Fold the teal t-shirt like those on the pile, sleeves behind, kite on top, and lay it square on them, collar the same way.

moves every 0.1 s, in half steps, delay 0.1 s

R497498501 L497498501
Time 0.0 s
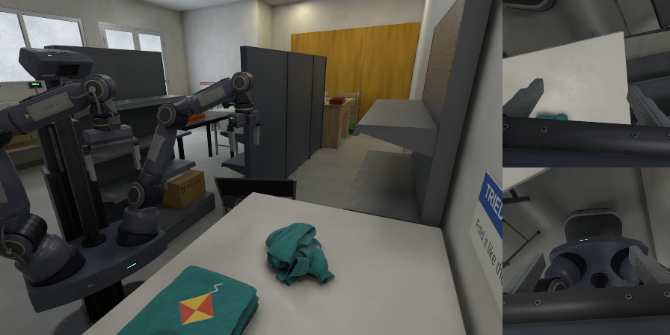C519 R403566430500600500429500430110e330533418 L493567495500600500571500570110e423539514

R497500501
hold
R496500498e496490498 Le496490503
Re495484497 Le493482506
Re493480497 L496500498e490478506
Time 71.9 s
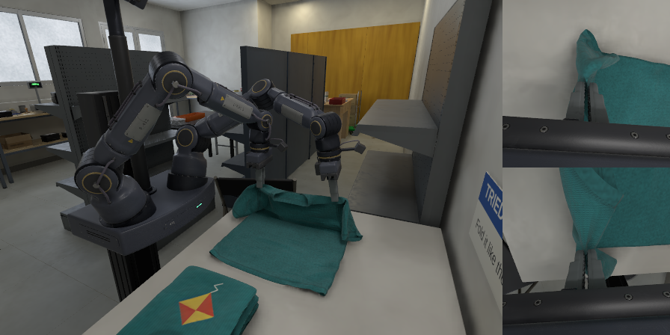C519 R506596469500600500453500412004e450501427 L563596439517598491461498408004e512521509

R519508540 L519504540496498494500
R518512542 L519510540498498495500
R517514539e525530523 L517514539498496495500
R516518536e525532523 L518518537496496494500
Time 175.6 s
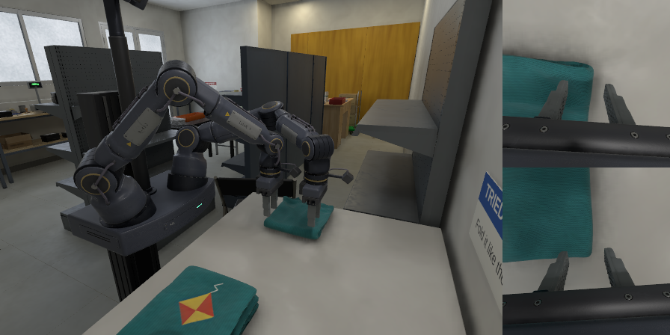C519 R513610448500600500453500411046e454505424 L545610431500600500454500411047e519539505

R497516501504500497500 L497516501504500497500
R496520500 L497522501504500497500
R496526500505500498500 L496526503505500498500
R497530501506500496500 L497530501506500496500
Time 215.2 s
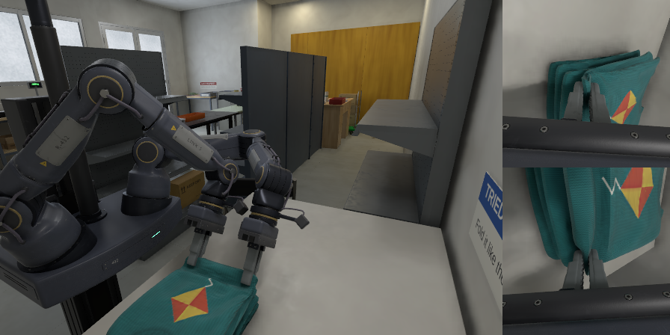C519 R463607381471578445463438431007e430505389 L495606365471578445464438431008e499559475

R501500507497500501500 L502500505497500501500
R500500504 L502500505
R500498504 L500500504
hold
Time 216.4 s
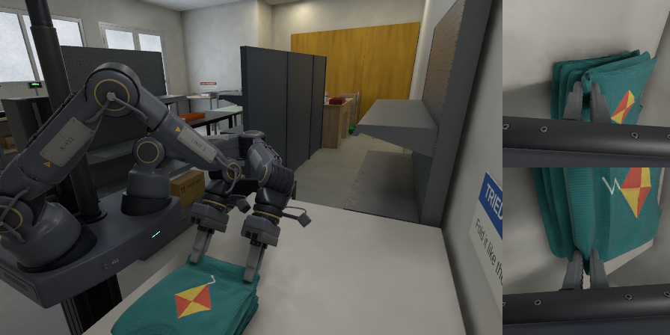C519 R464606383470577444464436432021e431506391 L496606367470577444464436432022e499560477

L496496498
hold
hold
hold
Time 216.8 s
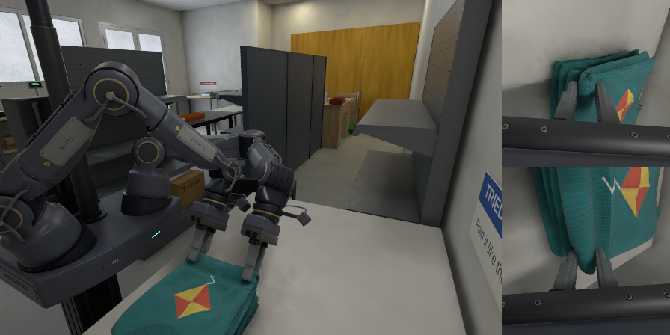C519 R464606384470577444464436432023e431506391 L496606367470577444464436432023e499559477

hold
R496500498
R498500495
R498500495
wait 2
R501494507 L501494507
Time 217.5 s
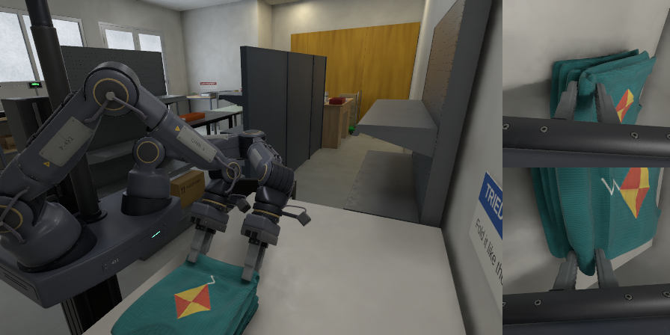C519 R464606383470577444464436432023e431506391 L496606367470577444464436432023e499559477

R505488518 L506490516
R509484524497500501500 L509484522497500501500
R510480527499500502510 L510480525497500501510
R510474529503500499500 L513476528504500497500
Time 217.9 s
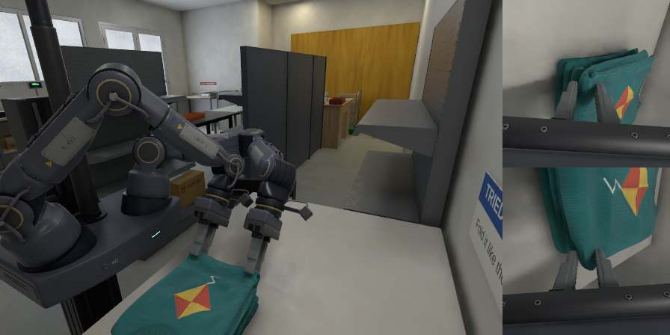C519 R466604387470576443464435433023e431507393 L498604371470576443465435432023e499559480

R512470530507500494540 L513472533509500495540e497480512
R510468529510500494540 L514468535509500495540e496476514
R508470526509500495540 L515468538511498496540e494470517
R502472523509500495540 L515472543512494499540
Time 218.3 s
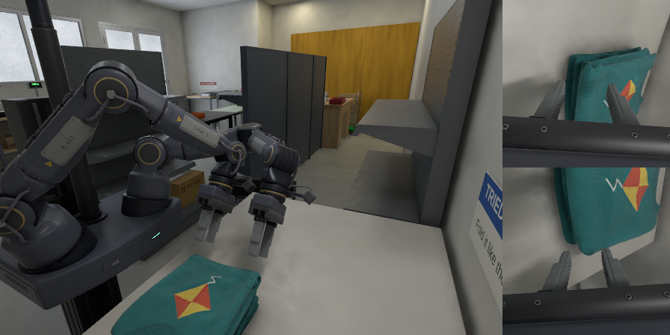C519 R469597394473581448462441429054e428505393 L502597379473581448463441428068e498553485

R497478521512500494540 L514478546512490499540
R494480517512500494540 L513480548512488499527
R492482516509500495527 L513482548512488499500
R490484515509500495500 L514484549512490499500
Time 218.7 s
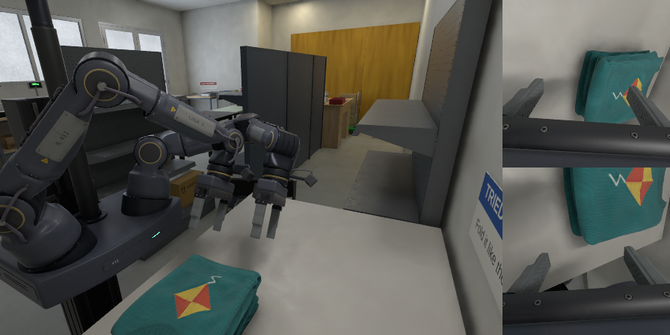C519 R468593398475585453461447425104e426502392 L505593388477585452468447421110e496547490

R490482515509500495500 L514482551512490499500
R491482514509500495500 L512482550513488500500
R492482516510500494500 L512482550513488500500e486480524
R490484515512500494500 L514482551512488499500
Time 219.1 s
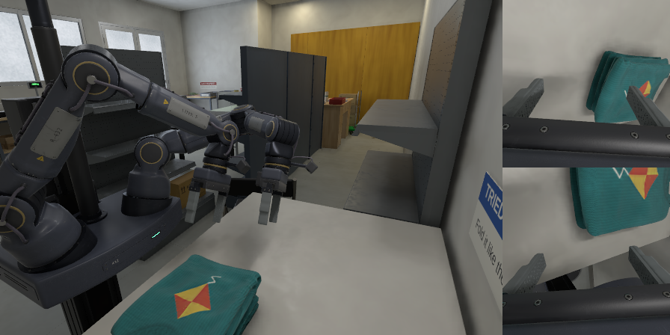C519 R467589401479589459459454422110e422498390 L508589399481589458475455415110e492540496

R490484515511500496500 L514482549511488501500
R491482514509500495500 L513482548512490499500
R491482514510500494500 L514484551513490500500
R490482515510500494500 L512482550512488499500
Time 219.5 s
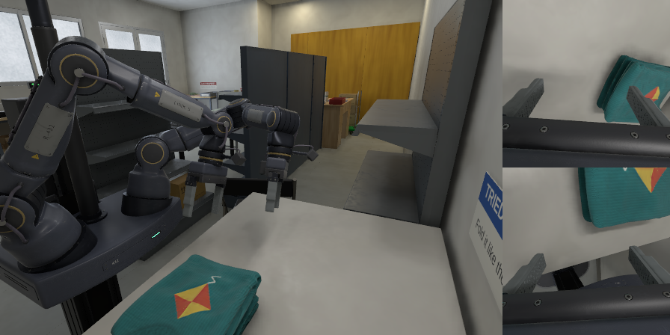C519 R466586405482592465457461418110e419495387 L512586410485592464482462409110e489536502

R492482516509500495500 L514482551512488499500
R492482516509500495500 L514482551512488499500
R490482515511500496500 L514482551513488500500
R490482515512500494500 L514480551513488500500e484484515
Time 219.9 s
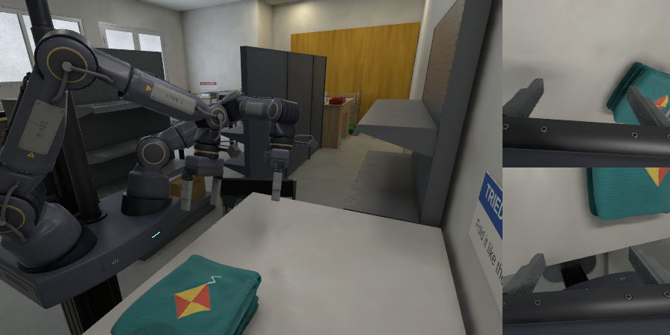C519 R465582408486595472456469416110e415492385 L516583421488595471490470405110e485530506

R490482515510500494500 L512482550512490499500
R490482515509500495500 L512482550512490499500
R491484514509500495500 L511482547512488499500
R493486510509500495500 L508486539511490501500
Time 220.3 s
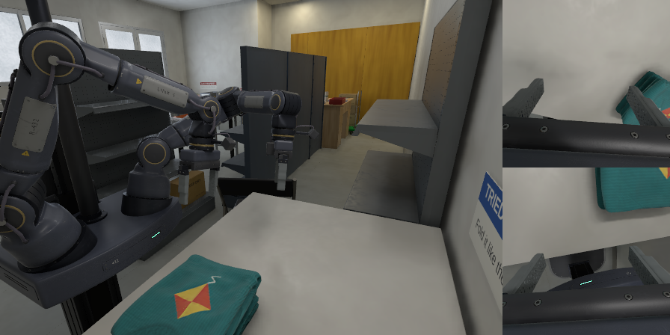C519 R463579412489597479455476414110e411490383 L519579432491597479498478402110e481526509

R493486510508500497500 L508488535509492500500
R494490508505500498500 L505488527506494501500
R495492506 L504490520504496500500
R496494503503500499500 L501494512
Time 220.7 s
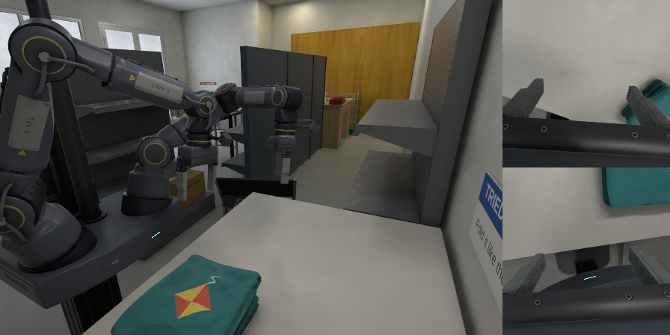C519 R462577414491598484454482413110e409488381 L521576439491598484504484401110e478522510

hold
hold
hold
hold
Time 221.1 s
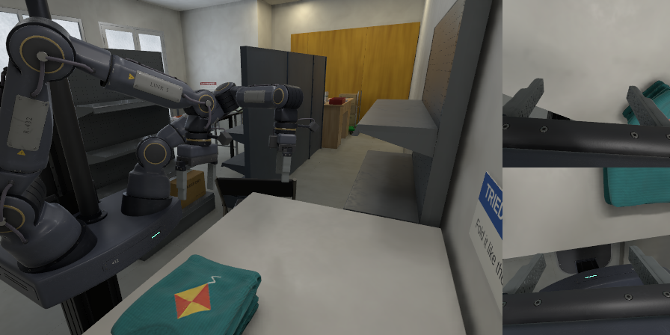C519 R462576414492598485454482413110e408488381 L521576440492598484504485401110e477522511

hold
hold
hold
hold
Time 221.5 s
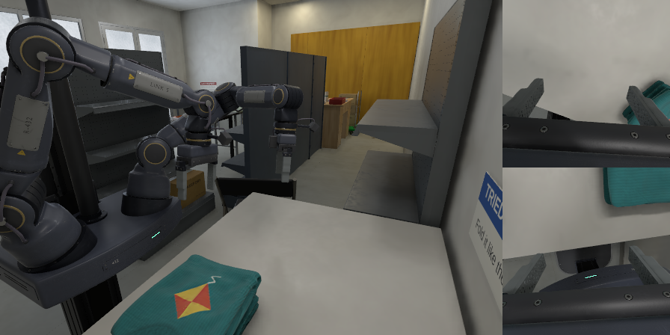C519 R462576414492598485454482413110e408488381 L521576440492598484504485401110e477522511

hold
hold
hold
hold
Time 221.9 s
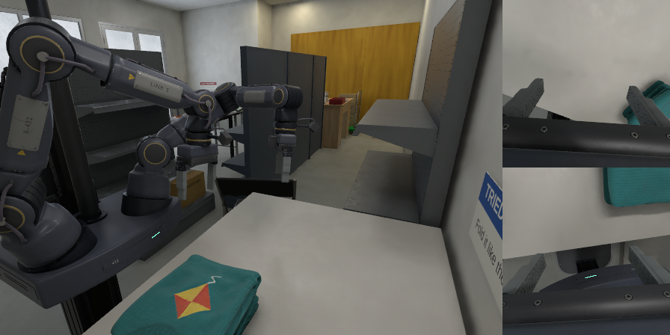C519 R462576414492598485454482413110e408488381 L521576440492598484504485401110e477522511

done
